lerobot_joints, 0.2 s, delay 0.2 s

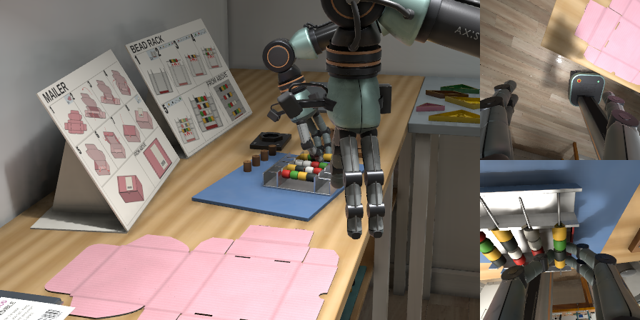R joints -2 30 68 39 -92 107, 287 -428 51, -35 18 -92, -49 -87 1, 12, tips 0 -15 146, 12 14 147, -12 14 147. L joints -1 36 115 38 -109 105, 397 363 261, 0 0 -100, 0 -100 0, 126, tips 0 75 145, 12 -74 147, -12 -74 147. Torso joints 931. Base. Camera 586 1206 599, -7 -95 -32, -100 8 -2
{"right_j1.pos": -1.9, "right_j2.pos": 30.0, "right_j3.pos": 68.1, "right_j4.pos": 38.6, "right_j5.pos": -91.8, "right_j6.pos": 106.8, "right_grip.pos": 10, "right_thumb_x.pos": 0.0, "right_thumb_y.pos": -15.1, "right_thumb_z.pos": 145.7, "right_index_x.pos": 11.5, "right_index_y.pos": 14.5, "right_index_z.pos": 147.4, "right_middle_x.pos": -11.5, "right_middle_y.pos": 14.4, "right_middle_z.pos": 146.7, "left_j1.pos": -1.4, "left_j2.pos": 35.6, "left_j3.pos": 114.7, "left_j4.pos": 37.9, "left_j5.pos": -108.5, "left_j6.pos": 104.9, "left_grip.pos": 100, "left_thumb_x.pos": 0.0, "left_thumb_y.pos": 75.1, "left_thumb_z.pos": 145.4, "left_index_x.pos": 11.5, "left_index_y.pos": -74.1, "left_index_z.pos": 146.5, "left_middle_x.pos": -11.5, "left_middle_y.pos": -74.1, "left_middle_z.pos": 146.5, "t1.pos": 930.7, "forward.pos": 0.0, "left.pos": 0.0, "turn_left.pos": 0.0}

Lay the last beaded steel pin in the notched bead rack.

{"right_j1.pos": -8.2, "right_j2.pos": 30.9, "right_j3.pos": 75.6, "right_j4.pos": 38.2, "right_j5.pos": -85.2, "right_j6.pos": 109.8, "right_grip.pos": 0, "right_thumb_x.pos": 0.0, "right_thumb_y.pos": -14.3, "right_thumb_z.pos": 145.0, "right_index_x.pos": 11.5, "right_index_y.pos": 13.4, "right_index_z.pos": 146.8, "right_middle_x.pos": -11.5, "right_middle_y.pos": 13.8, "right_middle_z.pos": 145.9, "left_j1.pos": -1.3, "left_j2.pos": 35.4, "left_j3.pos": 114.5, "left_j4.pos": 37.8, "left_j5.pos": -108.6, "left_j6.pos": 104.7, "left_grip.pos": 100, "left_thumb_x.pos": 0.0, "left_thumb_y.pos": 75.2, "left_thumb_z.pos": 145.4, "left_index_x.pos": 11.5, "left_index_y.pos": -74.1, "left_index_z.pos": 146.5, "left_middle_x.pos": -11.5, "left_middle_y.pos": -74.1, "left_middle_z.pos": 146.5, "t1.pos": 930.7, "forward.pos": 0.0, "left.pos": 0.0, "turn_left.pos": 0.0}
